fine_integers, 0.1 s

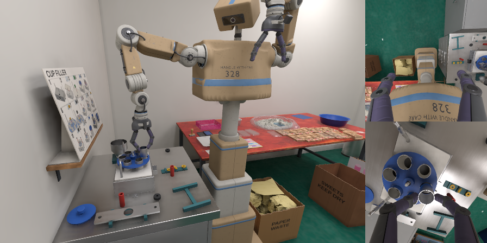R 139 -532 1034, 0 0 -100, -38 93 0, 31, tips 0 -24 146, 0 24 146. L 283 -16 1440, 0 0 -100, 0 -100 0, 126, tips 0 75 146, 0 -74 147. Base. Camera 941 -549 1409, -92 24 -30, 25 97 0
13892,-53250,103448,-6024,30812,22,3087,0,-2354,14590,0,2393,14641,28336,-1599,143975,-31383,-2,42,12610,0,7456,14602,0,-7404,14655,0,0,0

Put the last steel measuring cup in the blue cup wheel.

13886,-53213,102281,-6028,30812,-3,1637,0,-1631,14401,0,1498,14408,28339,-1577,143978,-31384,-3,42,12610,0,7456,14602,0,-7404,14655,-6,1,0
